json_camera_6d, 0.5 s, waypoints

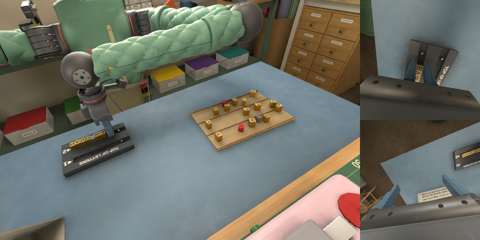R -575 -34 365, 8 74 66, 93 -30 22, 110. L -225 32 604, 8 74 67, 47 56 -68, 17. Camera 442, -8 -74 -66
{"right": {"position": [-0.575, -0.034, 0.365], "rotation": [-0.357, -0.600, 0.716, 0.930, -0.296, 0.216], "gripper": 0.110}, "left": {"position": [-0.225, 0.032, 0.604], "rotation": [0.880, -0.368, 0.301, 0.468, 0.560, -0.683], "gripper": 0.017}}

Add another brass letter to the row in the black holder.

{"right": {"position": [-0.575, -0.034, 0.365], "rotation": [-0.357, -0.601, 0.715, 0.930, -0.297, 0.216], "gripper": 0.110}, "left": {"position": [-0.225, 0.033, 0.604], "rotation": [0.880, -0.369, 0.300, 0.468, 0.562, -0.682], "gripper": 0.032}}
